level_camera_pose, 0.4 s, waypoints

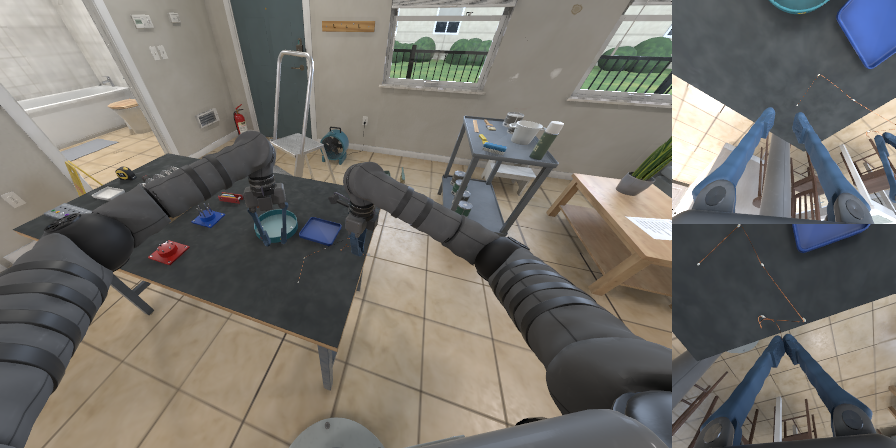R 68 528 459, 1 100 1, 49 -1 87, 0. L -179 478 460, 5 98 -20, 98 0 22, 30. Camera 633, 0 67 74, 100 0 0
R517632365501600501549499587000 L455619365505598480598500522030

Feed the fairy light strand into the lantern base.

R508627351499600501568500573000
